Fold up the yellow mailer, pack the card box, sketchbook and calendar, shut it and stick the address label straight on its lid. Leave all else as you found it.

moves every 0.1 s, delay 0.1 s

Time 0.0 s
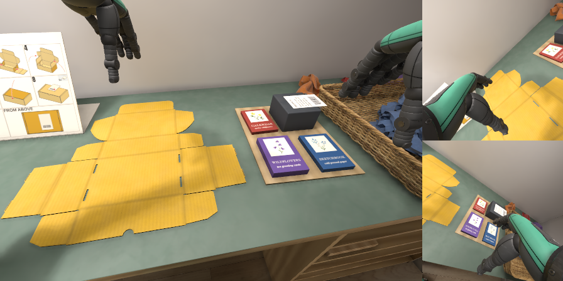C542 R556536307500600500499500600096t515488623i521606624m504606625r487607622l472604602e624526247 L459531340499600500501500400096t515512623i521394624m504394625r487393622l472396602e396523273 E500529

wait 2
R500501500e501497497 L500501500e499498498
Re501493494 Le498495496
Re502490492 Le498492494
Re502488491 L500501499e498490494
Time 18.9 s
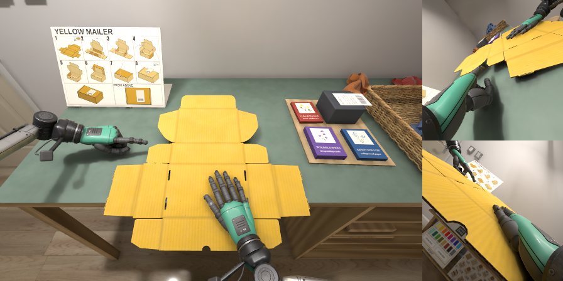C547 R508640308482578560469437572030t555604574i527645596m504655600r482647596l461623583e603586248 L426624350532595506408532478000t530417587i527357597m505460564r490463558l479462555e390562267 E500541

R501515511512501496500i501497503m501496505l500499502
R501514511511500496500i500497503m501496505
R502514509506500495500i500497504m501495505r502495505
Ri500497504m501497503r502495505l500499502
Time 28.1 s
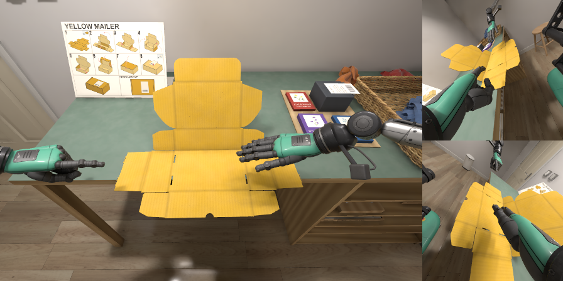C547 R544609323489599502404489525029t556604574i526643597m504653602r483645598l460621588e623538260 L409609316528596509410529468000t530417587i527357597m505460564r490463558l479462555e372535236 E500541

hold
hold
hold
hold
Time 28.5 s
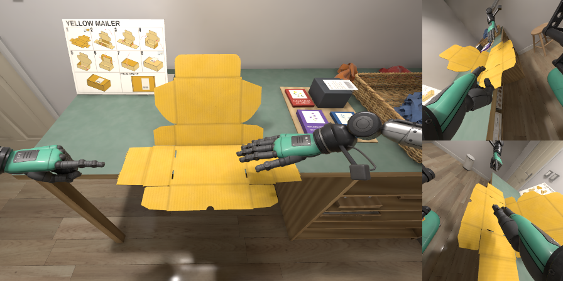C548 R544609321489599501404489525029t556604574i526643597m504653602r483645598l460621588e623538255 L410610315528596508410529468000t530417587i527357597m505460564r490463558l479462555e372535231 E500541

hold
hold
hold
hold
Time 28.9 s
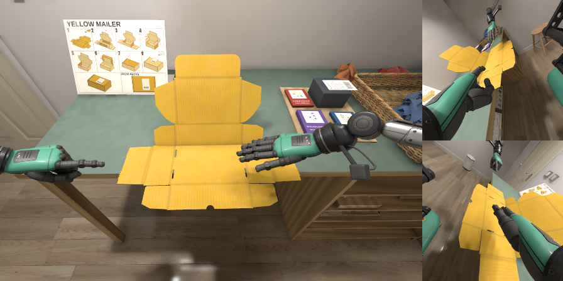C547 R544609322489599502404489525029t556604574i526643597m504653602r483645598l460621588e623538257 L409609316528596509410529468000t530417587i527357597m505460564r490463558l479462555e372535232 E500541

hold
hold
R500499499
hold
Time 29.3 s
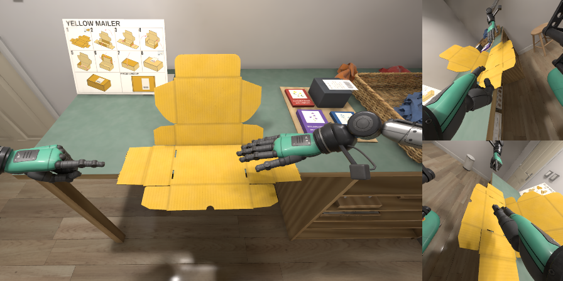C548 R544609322489599501404489525029t556604574i526643597m504653602r483645598l460621588e623538256 L409609315528596508410529468000t530417587i527357597m505460564r490463558l479462555e372535232 E500541

hold
hold
hold
hold
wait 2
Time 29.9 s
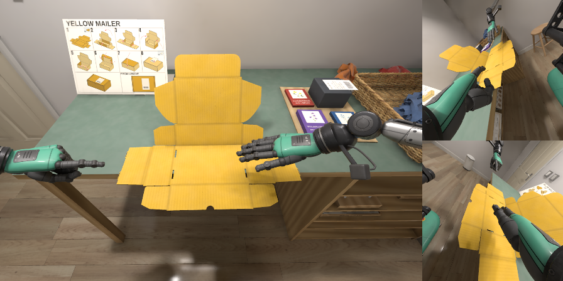C548 R544609322489599501404489525029t556604574i526643597m504653602r483645598l460621588e623538256 L409609315528596509410529468000t530417587i527357597m505460564r490463558l479462555e372535232 E500541

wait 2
L503500500500501499500
L509500502500502499500
L515501503501504499500
L522501504501507498500
L528501505502508497500
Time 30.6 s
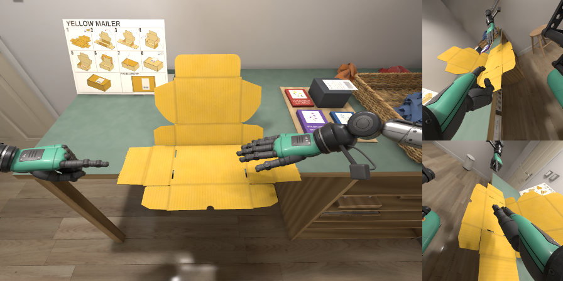C548 R544609322489599501404489525029t556604574i526643597m504653602r483645598l460621588e623538256 L413610316529595508409530471000t530417587i527357597m505460564r490463558l479462555e372536233 E500541

L532501505502509497500e503519510
L535501504502509496500e505526511
L537502502503509494500e506528507
L536499503504508494500e508530506
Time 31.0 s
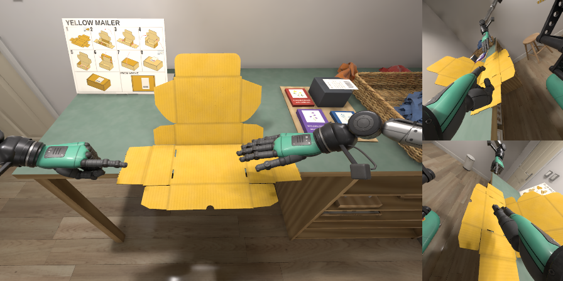C548 R544609322489599501404489525029t556604574i526643597m504653602r483645598l460621588e623538256 L427610318535594506408535484000t530417587i527357597m505460564r490463558l479462555e373544238 E500541

L533500501504506493500e510535503
L528499501504503493500e511536497
L521500500503501493500e513537492
L513501499503498493500e515536486
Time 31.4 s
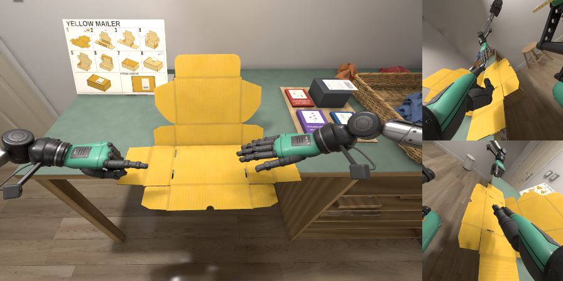C548 R544609322489599501404489525029t556604574i526643597m504653602r483645598l460621588e623538256 L440610319544590508410544494000t530417587i527357597m505460564r490463558l479462555e377559239 E500541

L504502497503495493500e516535480
L495504496502493495500e517532476
L486508494500491497500e517529473
L478510492499489498500e518524470
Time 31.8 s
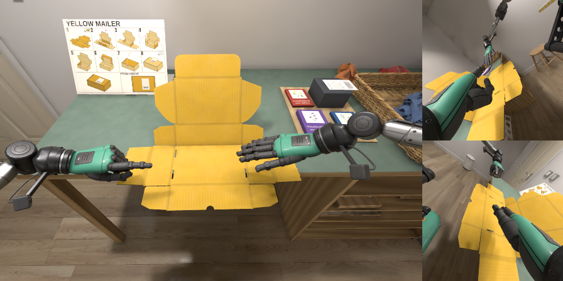C548 R544609322489599501404489525029t556604574i526643597m504653602r483645598l460621588e623538256 L444611318552584514416554491000t530417587i527357597m505460564r490463558l479462555e384574231 E500541

L473513488498488499500e518520468
L471514486498488500500e516515468
L470515484497488501500e515511470
L471513483496489502500e513507473
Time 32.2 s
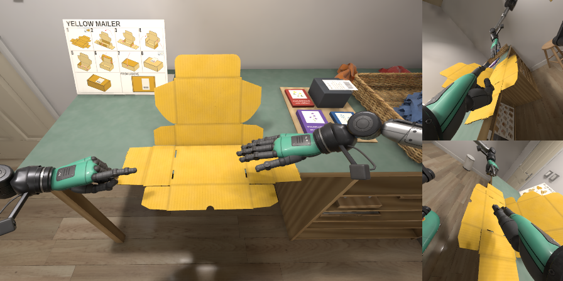C548 R544609322489599501404489525029t556604574i526643597m504653602r483645598l460621588e623538256 L433617313551583522420555475000t530417587i527357597m505460564r490463558l479462555e392583218 E500541

L474511483496490503500e511504477
L479510486497492503500e509502482
L485507489498495502500e506501488
L492503494498498501500e503500494
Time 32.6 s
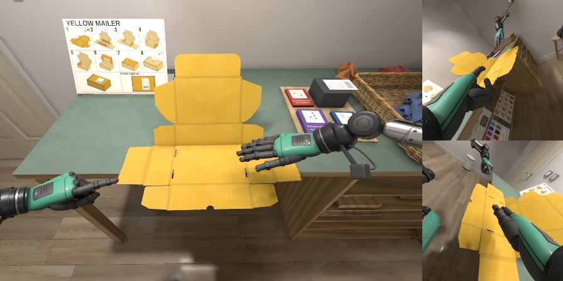C548 R544609322489599501404489525029t556604574i526643597m504653602r483645598l460621588e623538256 L421622306545586525424551460000t530417587i527357597m505460564r490463558l479462555e397585207 E500541

L497501498499499500500
hold
hold
hold
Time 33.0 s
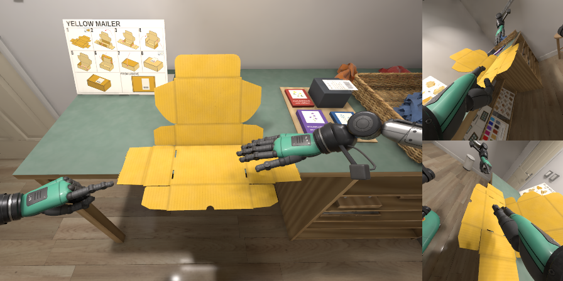C548 R544609322489599501404489525029t556604574i526643597m504653602r483645598l460621588e623538256 L419623304544586525425550458000t530417587i527357597m505460564r490463558l479462555e398586206 E500541

R493511512501497503500 L508515489502497496500
R486523525501493506500 L515532480505494492500
R483529531501491507500 L516542481506493492500
R483528531502492508500 L515544488505493493500
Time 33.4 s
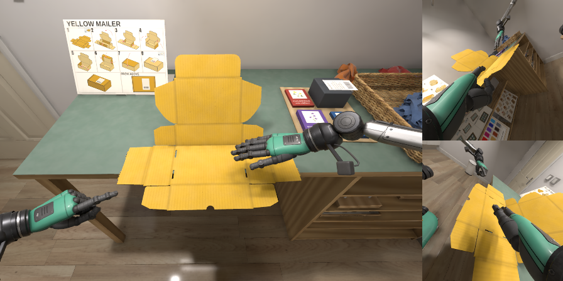C547 R540616329483599501403483518029t556604574i526643597m504653602r483645598l460621588e620541262 L423632300548582531431558456000t530417587i527356597m505460564r490463558l479462555e405589201 E500541

R484528530502492508500 L516545492504493494500
R485527528502493507500 L520542495503494495500
R487525523502494505500 L530531497502495497500
R490522517502496504500 L539518499502496499500e523506493
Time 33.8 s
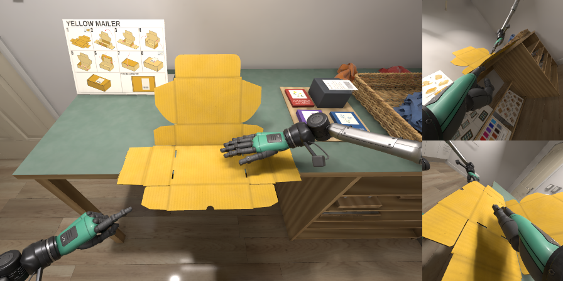C548 R534626340473596500404473507029t556604574i526643597m504653602r483645598l460621588e608553275 L430649297552576540440565454000t530417587i527356597m505460564r490463558l479462555e418595199 E500541

R494518511501497503500 L545507500501497500500
R497515506 L547500501500498500500e515499488
R498513503 L548497502500498500500e509497488
R499511501501500500500 L548496502501498499500e504496490
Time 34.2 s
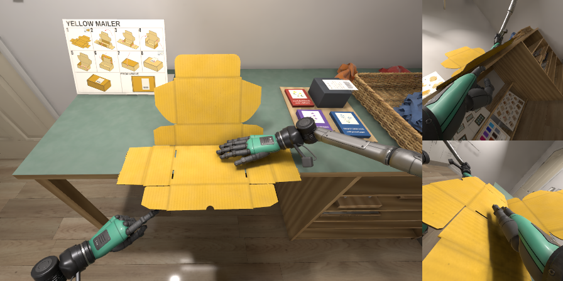C548 R530635345469595500405469502029t556604574i526643597m504653602r483645598l460621588e599560280 L448653298551575543443566452000t530417587i527356597m505460564r490463558l479462555e427597196 E500541

R500510501m500500499 L548497501500498499500e505497493
R500511500i500499501 L547497502500498500500e503498495
R501514500i500499502m500498502l499501498 L547497502500498500500e504500497
R501515500i500499502m499498502 L544498502500498500500e509502499
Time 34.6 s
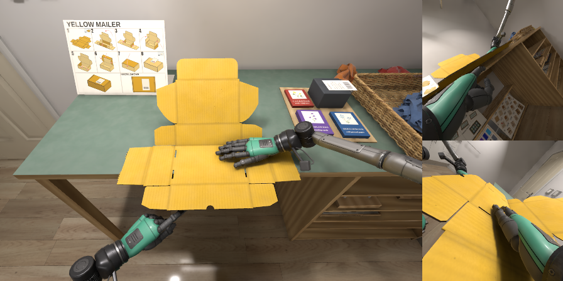C547 R530638346467594502406467501031t556604574i527645594m505656598r483647595l461623585e597563281 L472652299549575545445567450000t530417587i527356597m505460564r490463558l479462555e428596193 E500541

R501513499m499496505r499497503l498500499 L527498502e508502499
Ri500496505m499495507l498500499 L509499501e503501500
R500511499r499496505l498499500
Rt500499501i501495506m500494508r499495505l498499499
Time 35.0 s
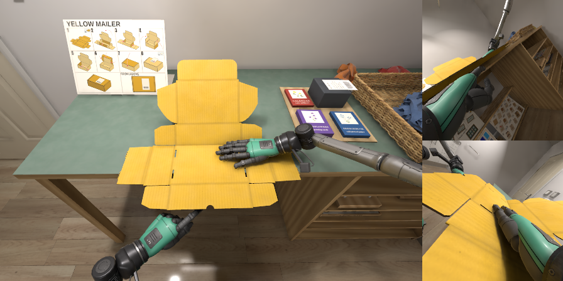C547 R530639346465593502407465500032t556605573i526647593m504657597r482648594l461625583e596564280 L481651300548575546445567449000t530417587i527356597m505460564r490463558l479462555e431596193 E500541

Ri501495507r499495506l498499500
Ri501494507r499494506l497500498
Rt500499502r499495505l497500498
Rt499500502m499494508r499495506l497501497 L499501502
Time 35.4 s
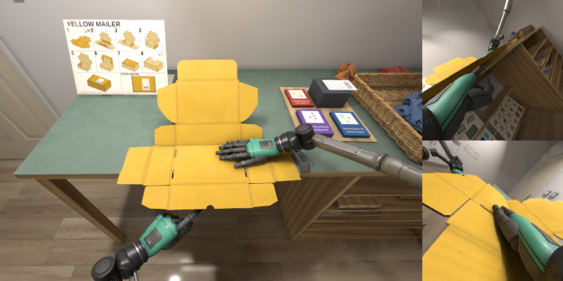C547 R529639346464593502407464500032t555604574i527646594m504657598r482647594l460624583e596565280 L481651300549575546445567449000t530417587i527356597m505460564r490463558l479462555e431596193 E500541

Ri501493508m499493508l497501496
Rt500500501i501492509l497502495
Rt501499501r500494507l497502495
Rt499500501i501491509m500492509r500493508l497502495
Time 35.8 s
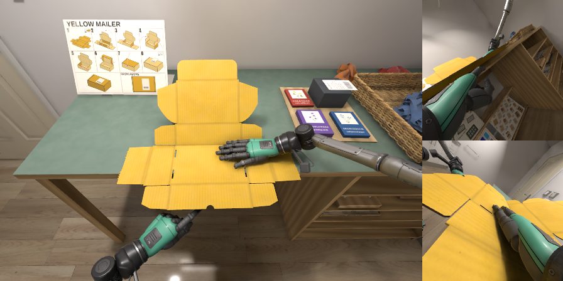C547 R529639346464593502407464501032t555604575i527646594m504656598r482647595l460625582e596565280 L481651300549575546445567449000t530417587i527356597m505460564r490463558l479462555e431597193 E500541

Rt498500501i501491510m500490510r500492508l497502495 L500493499500499500500
Rt499500501i501491510m500490510r500492508l498502494 L501481496500498500500
Ri500491510m499489511r500492508l498502494 L501472497500497500500
Rt501499500i500490510m499490510l499503494 L501469501499498501500
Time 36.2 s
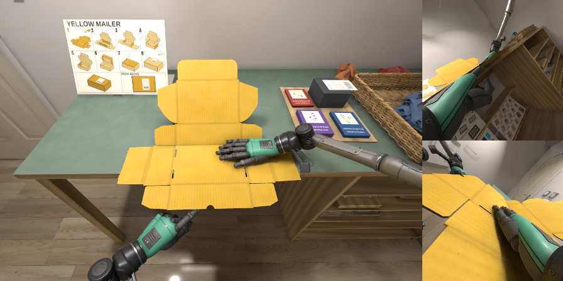C547 R529638346463593502407463501031t555604575i527645595m505655600r483645596l458626580e596565281 L481646298548575547446567448000t530417587i527357597m505460564r490463558l479462555e430595191 E500541

Rt502499499m499490510r499492508l501500499 L500468506498499502500
Rt501500499m499490511r499492509l502498503 L499468512497500502500i500496496
Rm499489511r499493508l502498503 L499471518496500503500i499493493
R503514499 L498474524495500504500i497491489
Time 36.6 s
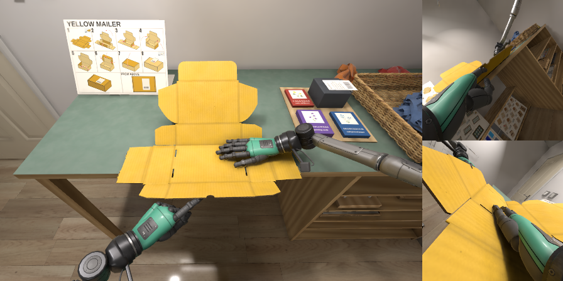C547 R529638346463593502407463501030t555604574i527644595m505654600r482645597l459624583e596565281 L481634301544578544444562445000t530417587i528361602m505460564r490463558l479462555e422592190 E500541

Ri500490511m499489511 L497478529494499506500i495494492
Ri500489511m499489512l500501499 L496484533492499507500i493496495
Rl500499500 L494493535491499509500i491496495
Rl500499500 L493503535490498510500i491496494
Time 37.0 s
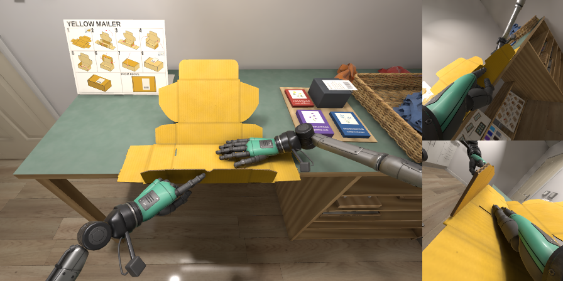C547 R529638346463593502407463501029t556604574i526643597m504654601r482645598l460624585e596565281 L479626312536586536438551440000t530417587i527359600m505460564r490463558l479462555e418596200 E500541

Rl500498501 L494507528491498508500i491496494
Rm500490510 L496504516i493496494
Ri501490509r501493507l500501500 Li497496495
Li501496495r500500501
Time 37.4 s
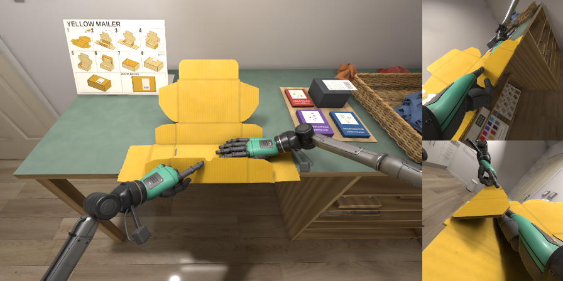C547 R529638346463593502407463501029t556604574i526643597m504654602r482645598l460622585e596565281 L477627319528592529434540436000t530417587i522354594m505460564r490463558l479462555e420601213 E500541

Rm501489511l500499501 Li506497495r501499501
Ri502490510r501494506l500499500 L500503500499499500500i510498495r501499502
Rl500500499 L502500486503500495500i509498497
Rl499500500 L504498470507500491500i502500500r500499502e493485460
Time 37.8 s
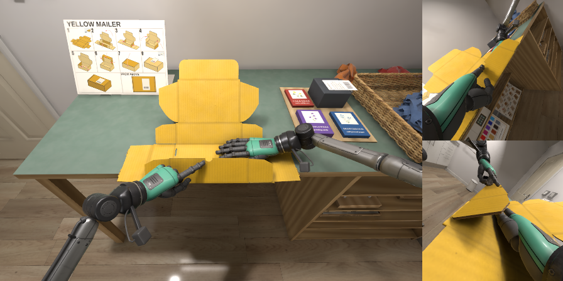C547 R529638347463593502407463501029t556604574i527643597m504654601r482645598l461623585e596565281 L477627318528591530435541436000t530417587i530352591m505460564r491462559l479462555e421601212 E500541

Ri501490510l499499501 L503503461507500492500i495501501e492479455
Rm500488511 L500509460504500495500i490504506r499500499
L488510464i493505506
Ri501491510 L476508470500501499500i499504505r500501499e471468477
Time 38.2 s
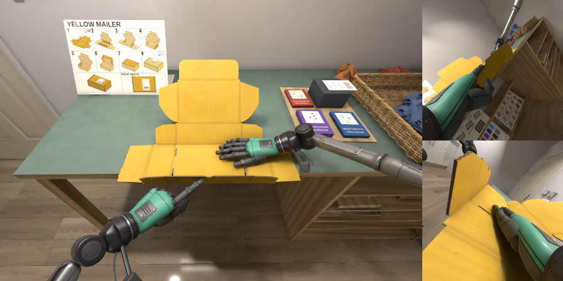C547 R529638347463593502407463501029t556604574i527643597m504654602r482644598l460623585e596565281 L478628302537585538440553440000t530417587i525353593m505460564r490462560l479462555e416592195 E500541

Rl499500501 L468504475500502499500i503502503r500501499e474468481
Rm500488512 L464502479500503500500e485473481
Ri501491509r500495506 L461501484500503500500
Rl499498502 L459500491499504500500i501499499
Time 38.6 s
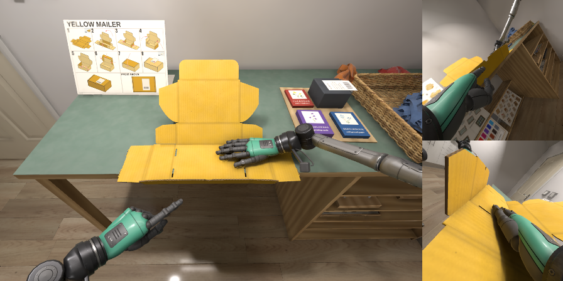C547 R529638347463593502407463501030t556604574i527644597m504654601r482645598l460623585e596565281 L464629291539584538439554443000t530417587i527356597m505460564r490462559l479462555e407579185 E500541

Ri501492508l500497504 L458498499499504500500i500498497
Rl500497503 L457498506499505500500
Rr500496505l499498502 L457498510499505501500
L457498512499505501500i501497496e484500515
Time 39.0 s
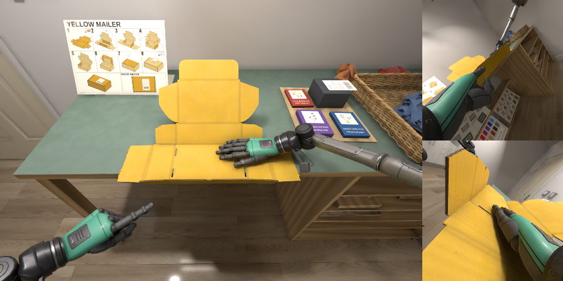C547 R529638347463593502407463501029t556604574i527643597m504654601r482645598l461623586e596565281 L448628290541584535436554446000t530417587i527356597m505460564r490462559l479462555e405576183 E500541

Rl499500499 L458497513499505501500e482499519
Ri501492508r501495506 L460496516498505502500e480499523
Rr500495505 L465494523497506505500i500499498e475496530
L471492531496507507500e471493538
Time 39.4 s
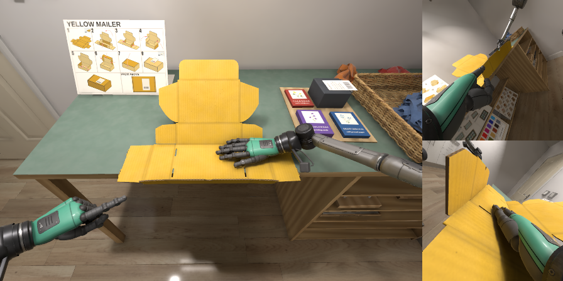C547 R529638347463593502407463501030t556604574i527644597m504654601r482645598l460623585e596565281 L430626294542585531431553450000t530417587i527354594m505460564r490462559l479462555e398575191 E500541

Ri501491508m501487513r500495504l499499501 L479489538495507509500e469488545
Rr500496504 L485489541494507510500i500497497
Rr501495505 L487489542494507511500
Ri501490509 L487488541494507511500i500498498
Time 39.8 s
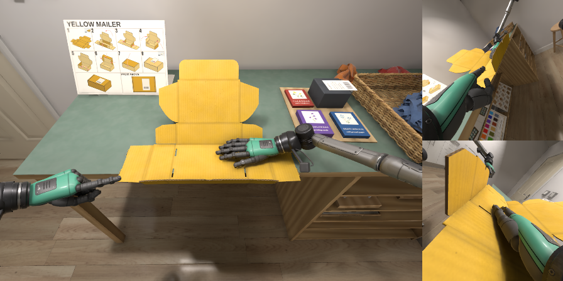C547 R529638346463593502407463501030t556604574i527643596m504654601r482645597l460623585e596565281 L419622311533592519419538456000t530417587i527354595m505460564r490462559l479462555e385571210 E500541

L488489540495506511500i500503503
Rm500486513 L488489538495505511500i500503503
L491492526497503507500i500499499
L497496512499501503500
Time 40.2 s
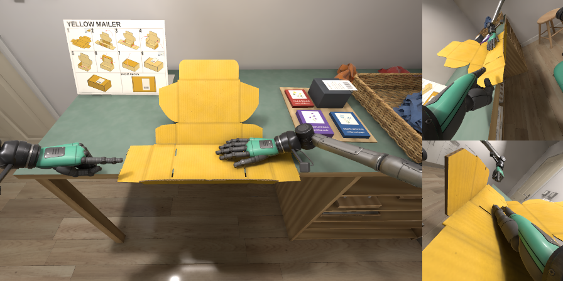C547 R529638346463593502407463501029t556604574i527643596m504654601r483645597l460623585e596565280 L413617326520598509410522461000t530417587i527358599m505460564r490462559l479462555e379565232 E500541

Ri500490510m500486513r500495505l499499502
hold
hold
Ri501490510
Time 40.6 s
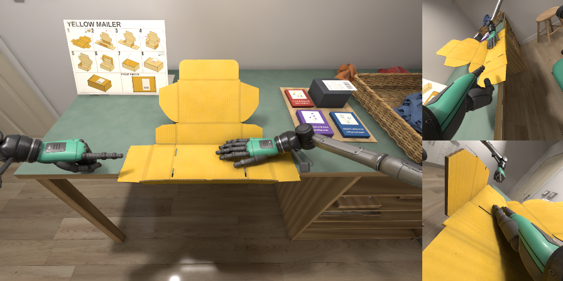C547 R529638347463593502407463501029t556604574i527643597m504653602r482644598l460623586e596565281 L413617327519598508410520461000t530417587i527354594m505460564r490462559l479462555e380565235 E500541

Rm501486513r501495505l499498502 L501500502
Rr501495506 Li500501501
Ri501491509l499498502 L501500502
Li500501501
Rr500495505l499499501 Li500502502
Ri501492509
Rr500496504 L502500508499501501500
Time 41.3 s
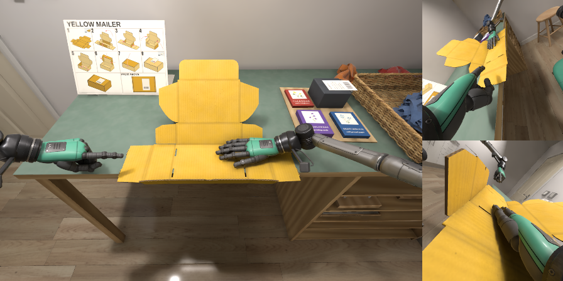C547 R529638347463593502407463501029t556604574i527643597m504653602r482644598l460622586e596565281 L413617327519598508410521461000t530417587i527355595m505460564r490462559l479462555e380565235 E500541

Rm501487513 L504499524498502505500
Ri501493508l499499500 L505499537497502509500
L506498543496502510500
Ri501491509l499499500 L507497543496503510500
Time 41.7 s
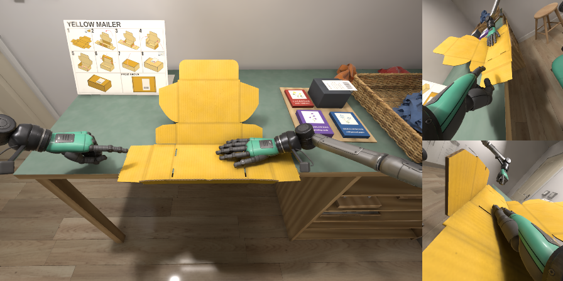C547 R529638347463593502407463501030t556604574i527644597m504654602r482645598l460623586e596565281 L414616336512599505408514463000t530417587i527357597m505460564r490462559l479462555e383568245 E500541

L507497543497503511500
Ri501492508l499498501 L507498542497502511500
L507501542497503510500
Ri501493507r501496504l499499501 L509507538498503509500
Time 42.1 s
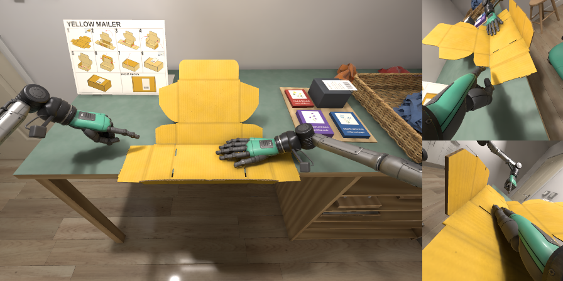C547 R529638347463593502407463501030t556604574i527644597m504654602r482645598l460622585e596565281 L416615353498600499406497467000t530417587i527357597m505460564r490462559l479462555e394569266 E500541

L514518529499504506500
L520523519500505503500
Ri501492508l499498502 L530516510500504502500
Ri501491508r500495505l499499502 L532504501500503501500
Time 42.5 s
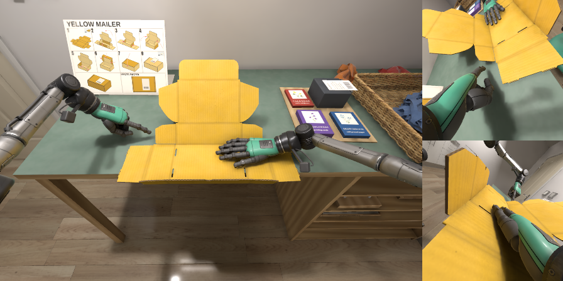C547 R529638346463593502407463501030t556604574i527644597m504654601r483645597l460622585e596565280 L421620365489599496405489472000t530417587i527357597m505460564r490462559l479462555e408565282 E500541

L521493488501502499500
Rr500495506 L511487478501500497500
Ri500491509l499499501 L510488474500498497500i500499499
Ri500492508 L515491475500497497500i501499499
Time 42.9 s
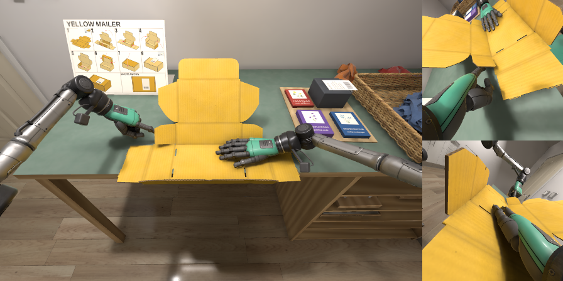C547 R529638346463593502407463501030t556604574i527643596m504654601r482645597l460623585e596565280 L431619363489599498404488476000t530417587i526357597m505460564r490462559l479462555e405569277 E500541

Rm501486513l498499501 L521494479500497497500
Ri501492509 L525496484500496497500i502499499
Rm501485513r501496505 L528499487500496497500i503499499e494505489
Ri501491509 L529502491501495497500
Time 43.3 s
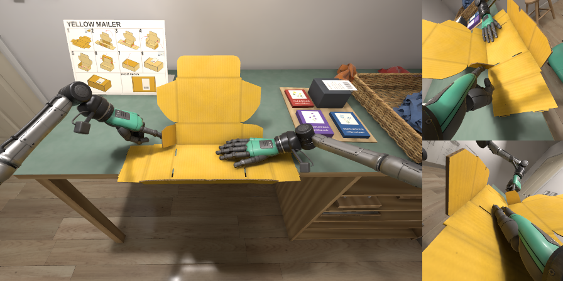C547 R529638346463593502407463501029t556604574i527643597m504654602r482645598l461623585e596565280 L440615352493600498405493470000t530417587i526357597m505460564r490462559l479462555e399573268 E500541

Rr501496504 L530506496501494498500i503500499
Rm501485514r501494506 L530510501500494498500
Rm501484514 L528514506500493499500i500499498
Rr501496504l498499501 L522514508500493500500i498499499
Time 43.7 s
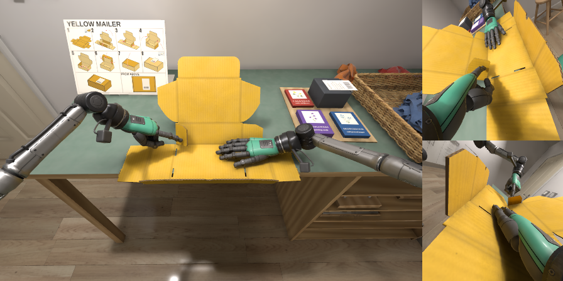C547 R529638347463593502407463501029t556604574i527643597m504653602r482645598l460623585e597565281 L451617349496600499407496463000t530417587i529357597m505460564r490462559l479462555e400576266 E500541

Ri501492508 L512509506i495500500
Rm501484515 Li494501501
Rl498500500 Li494502503
Li497504505
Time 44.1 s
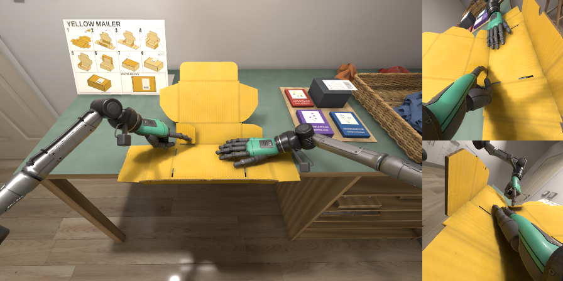C547 R529638346463593502407463501029t556604574i527643597m504653602r483644598l460622586e596565280 L458621351496600499410496456000t530417587i525356596m505460564r490462559l479462555e403578268 E500541

Rm501485514l499500499 Li501504505
Li505503503
L499502501i508500500
Rm501485515r500496504 Li509497496
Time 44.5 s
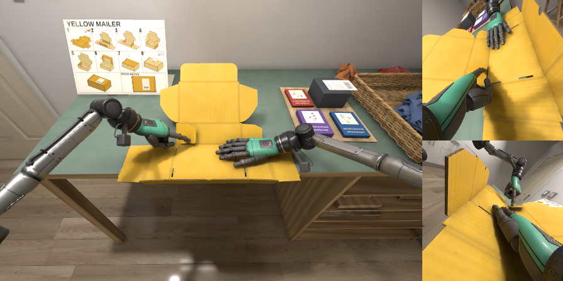C547 R529638346463593502407463501029t556604574i527643597m504653602r483645598l459623585e596565281 L458621351497600499410496456000t530417587i524359600m505460564r490462559l479462555e403578268 E500541

Ri500492508l500499501 Li507494493
Li502493491
Rm500486514l500499502 Li494494493
Rm500486513l500499502 Li490497496
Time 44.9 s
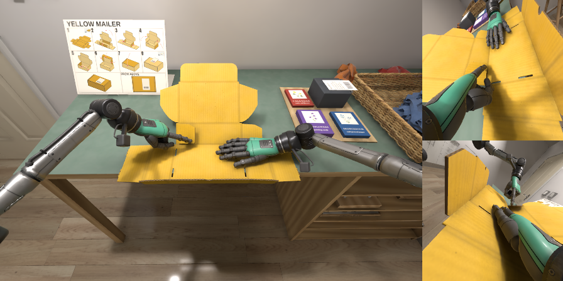C547 R529638346463593502407463501029t556604574i527643597m505654602r482645597l459623585e596565281 L458621351496600499410496456000t530417587i534354594m505460564r490462559l479462555e403578267 E500541

L494497500500502499500i490498498
Ri500493508l500499501 L477489497500506499500i490501501
Rm501485514l501499501 L462484498500509500500i493504505
Rm501484514 L457487505498510502500i500503504
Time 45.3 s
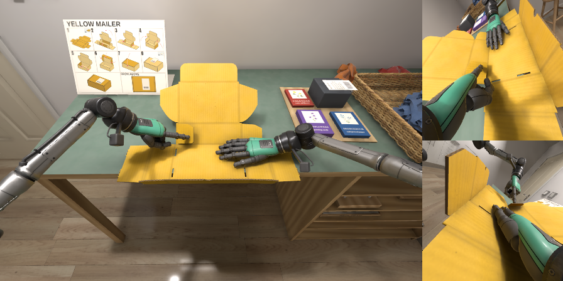C547 R529638346463593502407463501030t556604574i527644597m504654601r482645597l460623585e596565280 L454619350497600500408497460000t530417587i522351590m505460564r490462559l479462555e401577266 E500541

L457493507497509504500i506500500
L460499498498508505500i507498497
L463503484499507504500i505497496
Ri500492508m500484515r500496505 L468505471499506502500
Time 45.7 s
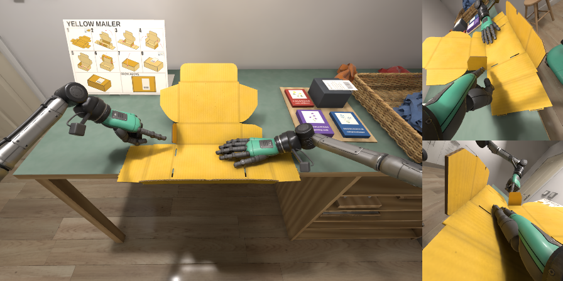C547 R529638346463593502407463501030t556604574i527644597m505654601r483645597l461623585e596565280 L435615350493600498404493473000t530417587i524356597m505460564r490462559l479462555e396572266 E500541

Rl499500500 L472505463499505500500
L475505460499505500500i501498498
Ri500493507 L480505459499506500500
L491506456499506500500i500500499
